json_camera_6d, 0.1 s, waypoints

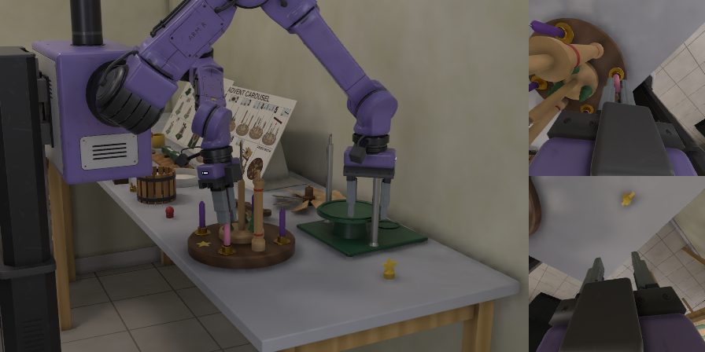R 201 68 1380, 0 97 26, 97 6 -22, 52. L -82 89 1533, 14 98 16, -55 21 -81, 12. Base. Camera 591, 0 -97 -26
{"right": {"position": [0.201, 0.068, 1.380], "rotation": [0.225, -0.251, 0.941, 0.974, 0.061, -0.217], "gripper": 0.052}, "left": {"position": [-0.082, 0.089, 1.533], "rotation": [0.822, -0.024, -0.568, -0.551, 0.211, -0.807], "gripper": 0.012}, "base": [0.000, 0.000, 0.000]}

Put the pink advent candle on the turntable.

{"right": {"position": [0.201, 0.068, 1.380], "rotation": [0.225, -0.251, 0.941, 0.974, 0.061, -0.217], "gripper": 0.052}, "left": {"position": [-0.083, 0.106, 1.537], "rotation": [0.826, -0.025, -0.563, -0.545, 0.213, -0.811], "gripper": 0.000}, "base": [0.000, 0.000, 0.001]}
